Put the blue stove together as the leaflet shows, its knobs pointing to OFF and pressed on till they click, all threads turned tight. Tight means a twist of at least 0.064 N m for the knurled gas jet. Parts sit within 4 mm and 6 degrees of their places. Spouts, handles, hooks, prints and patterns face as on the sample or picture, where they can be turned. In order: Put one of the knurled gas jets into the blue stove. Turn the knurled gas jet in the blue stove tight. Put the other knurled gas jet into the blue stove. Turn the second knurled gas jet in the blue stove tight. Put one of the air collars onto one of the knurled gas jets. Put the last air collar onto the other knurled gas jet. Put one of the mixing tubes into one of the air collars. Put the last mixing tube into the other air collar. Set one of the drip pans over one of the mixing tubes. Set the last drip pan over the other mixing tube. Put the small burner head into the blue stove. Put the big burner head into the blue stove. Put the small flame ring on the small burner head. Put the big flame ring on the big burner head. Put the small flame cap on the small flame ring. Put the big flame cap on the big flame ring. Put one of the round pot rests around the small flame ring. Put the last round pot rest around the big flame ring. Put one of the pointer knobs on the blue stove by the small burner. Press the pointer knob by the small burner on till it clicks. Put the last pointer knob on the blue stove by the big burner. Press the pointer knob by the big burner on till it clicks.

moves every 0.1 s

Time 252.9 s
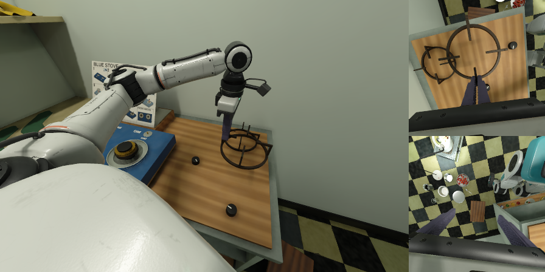C541 R595580195500600500424500565128e592544127 L517586345500600500459500409006e444536341 E540541

L448490511500514500500
L448494511500515500500
L448497512499515500500
L447498512499514500500
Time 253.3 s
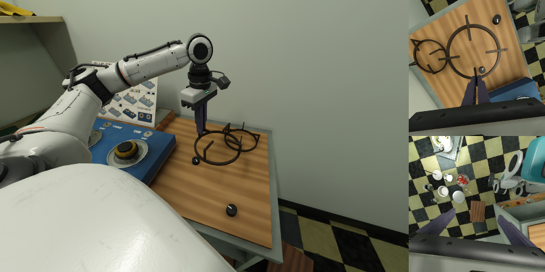C541 R595580195500600500424500565128e592544126 L497584350500600500442500419006e423537337 E540541

L447498512500514500500
L448497512500515500500
L448497512500515500500
L448497512500515500500
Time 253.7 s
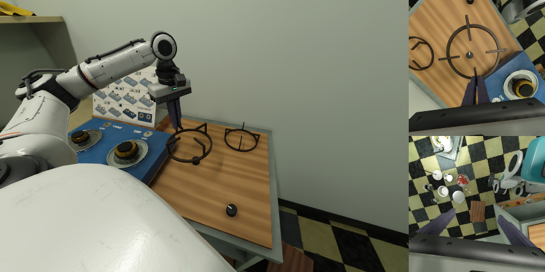C541 R595580195500600500424500565128e592544126 L470583356500600500423500437006e405537327 E540541

L448497511500515500500
L448497511499514500500
L447497512499514500500
L447497512500515500500
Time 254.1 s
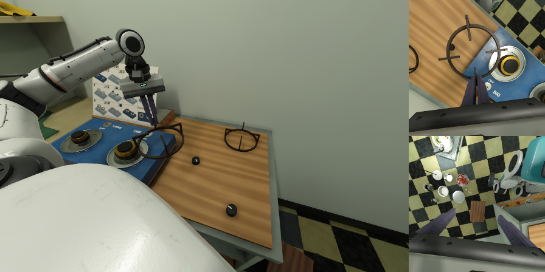C541 R595580195500600500424500565128e592544126 L447582362500600500410500456006e392537316 E540541

L448497512500515500500
L448497511500515500500
L448497511500515501500
L448497512500515501500
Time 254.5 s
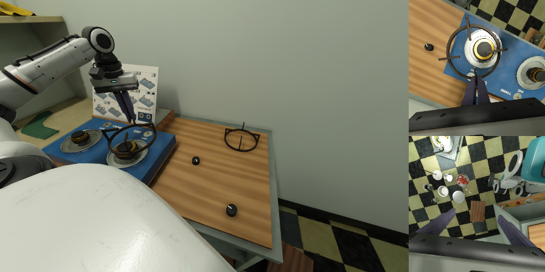C541 R595580195500600500424500565128e592544126 L423581367500600500402500478006e385537307 E540541

L448498512499515500500e494503492
L448498512499514500500
L448497512500514500500
L448498512500515501500
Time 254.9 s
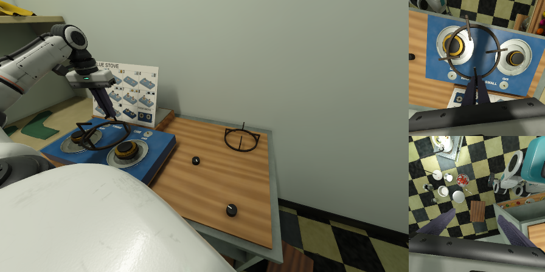C541 R595580195500600500424500565128e592544126 L400580373501600500400501501006e383537304 E540541

L448499512500515501500
L448502513500515501500
L450507512500514501500
L460517509500511501500
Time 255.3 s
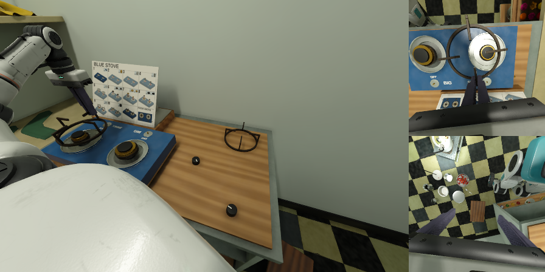C541 R595580195500600500424500565128e592544126 L376581378501600500403501524006e386536307 E540541

L472525507500508501500
L485523504499505502500
L497517502
L502510500
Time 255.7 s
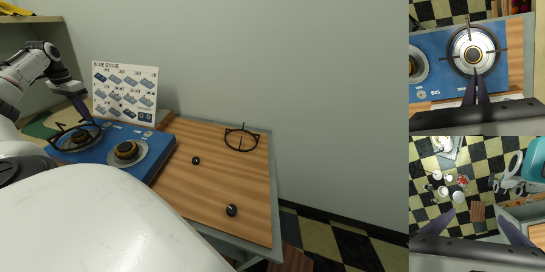C541 R595580195500600500424500565128e592544126 L368591380500600500405500532006e387536308 E540541

L501505500
hold
hold
L501499499
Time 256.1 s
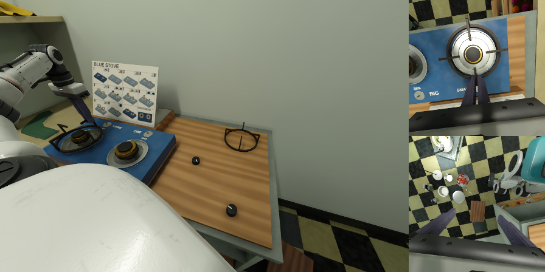C541 R595580195500600500424500565128e592544126 L368593381500600500405500532006e386536308 E540541

hold
hold
L500502500
L500505500
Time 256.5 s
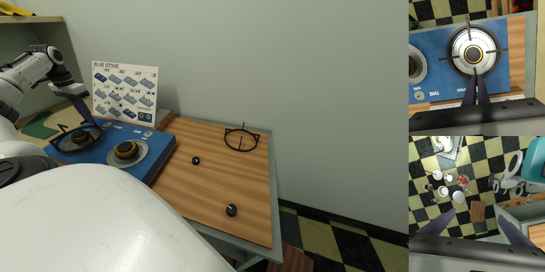C541 R595580195500600500424500565128e592543126 L368593381500600500405500532006e386536308 E540541

L500506500
L500506499
L500507499
L500507499
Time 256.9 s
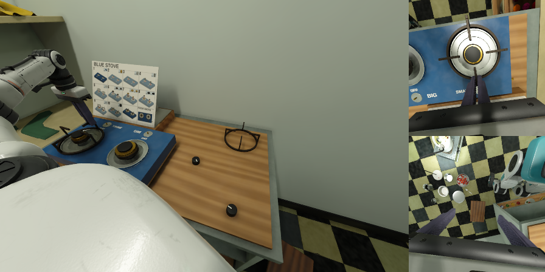C541 R595580195500600500424500565128e592543126 L368597381500600500405500532006e386537308 E540541

L501504500
hold
hold
hold
L500500499500500500513
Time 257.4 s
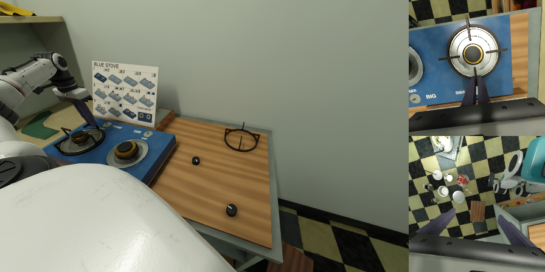C541 R595580195500600500424500565128e592543126 L368598381500600500405500532006e386537308 E540541

hold
hold
hold
hold
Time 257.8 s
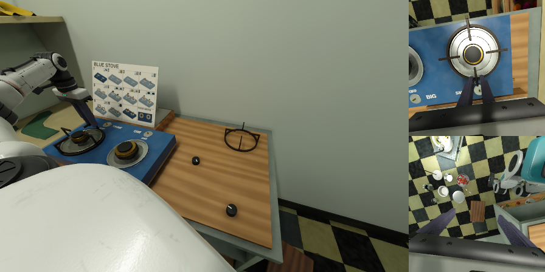C541 R595580195500600500424500565128e592543126 L368598381500600500405500532019e386537308 E540541

hold
L500497500
L500490500
L506482500
L518475499
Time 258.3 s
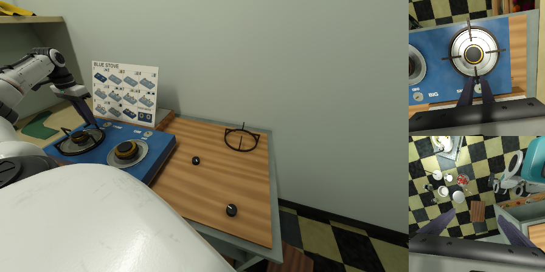C541 R595580195500600500424500565128e592543126 L369594381500600500405500532019e386536308 E540541

L531476498
L544486496
L552496496500500500505
L555502496e499504501
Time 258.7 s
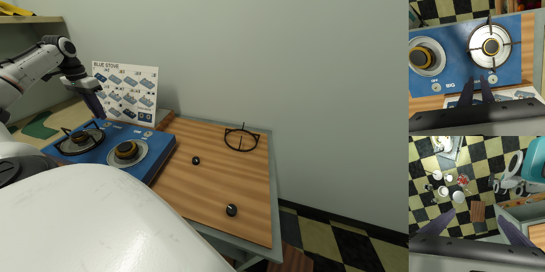C541 R595580195500600500424500565128e592543126 L388587379499600501405499532019e384536305 E540541

L555504496
L555505496
L555506496
L555506496
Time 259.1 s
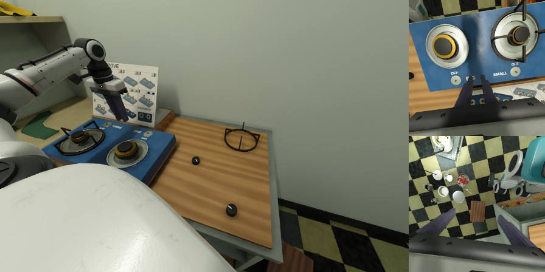C541 R595580195500600500424500565128e592543126 L412588377499600501405499532024e386537308 E540541

L554506496
L554505496
L554505496
L554505497
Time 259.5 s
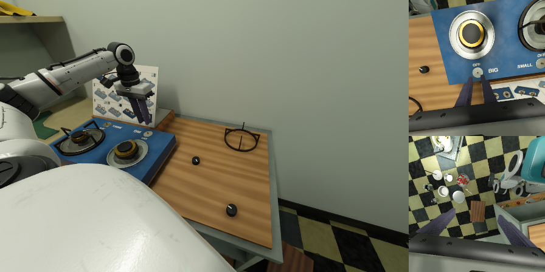C541 R595580195500600500424500565128e592543126 L436591375499600501405499532024e392538316 E540541

L554505497
L554505496
L554505496e527502524
L554505496e530501523
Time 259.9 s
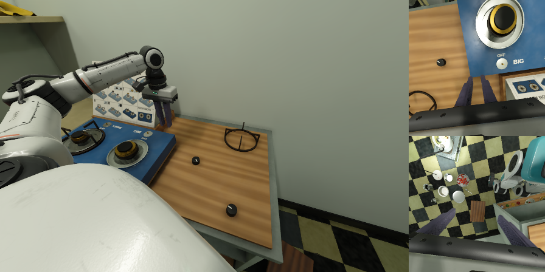C541 R595580195500600500424500565128e592544126 L461594373499600500405499532024e404539326 E540541

L554505496e532501522
L554505496
L554505497
L554505496
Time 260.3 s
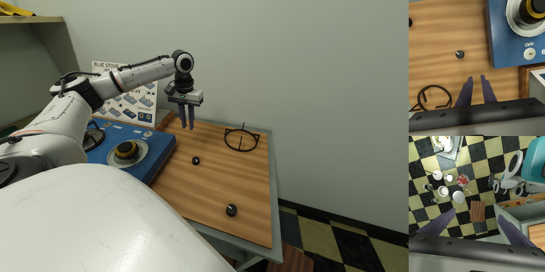C541 R595581195500600500424500565128e592544126 L485596371499600500405499532024e420540335 E540541

L554505496
L554505496
L554506496e546500509
L554506496e548498506
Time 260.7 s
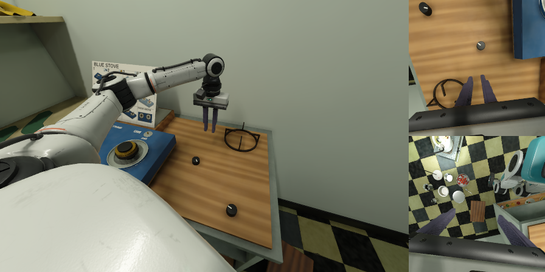C541 R595580195500600500424500565128e592544126 L509598369499600500405499532024e441541341 E540541

L554505496
L553506496
L551509497
L547512497
